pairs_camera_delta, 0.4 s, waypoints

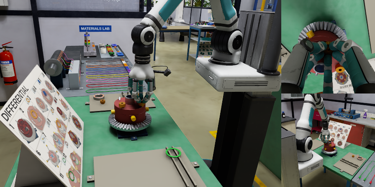R 4 19 924, -2 93 37, -92 13 -37, 18, tips 0 -17 147, 16 -5 147, 10 14 146, -10 13 147, -16 -5 147. Base. Camera 513, 2 -93 -37

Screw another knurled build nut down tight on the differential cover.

position x=+1 y=+0 z=+0 rotation rx=+1.2 ry=-45.3 rz=-18.3 grip=-1 thumb thumb_x=+0 thumb_y=+0 thumb_z=+0 index index_x=+0 index_y=+0 index_z=+0 middle middle_x=+0 middle_y=+0 middle_z=+0 ring ring_x=+0 ring_y=+0 ring_z=+0 little little_x=+0 little_y=+0 little_z=+0 | base forward=+0 left=+0 turn_left=+0.0
